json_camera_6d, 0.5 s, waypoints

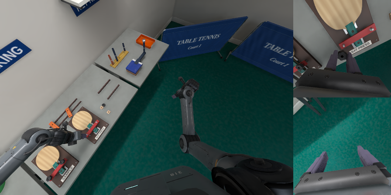R 269 -32 837, -13 23 97, 81 -53 23, 94. L -461 282 696, 0 36 93, 96 -27 10, 30. Base. Camera 864, 0 -36 -93
{"right": {"position": [0.269, -0.032, 0.837], "rotation": [-0.568, -0.815, 0.116, 0.813, -0.533, 0.233], "gripper": 0.094}, "left": {"position": [-0.461, 0.282, 0.696], "rotation": [-0.286, -0.893, 0.348, 0.958, -0.267, 0.103], "gripper": 0.030}, "base": [0.000, 0.000, 0.000]}

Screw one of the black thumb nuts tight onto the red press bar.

{"right": {"position": [0.269, -0.033, 0.837], "rotation": [-0.568, -0.815, 0.116, 0.813, -0.533, 0.233], "gripper": 0.094}, "left": {"position": [-0.461, 0.273, 0.713], "rotation": [-0.496, -0.809, 0.316, 0.869, -0.462, 0.180], "gripper": 0.000}, "base": [0.000, 0.000, 0.000]}
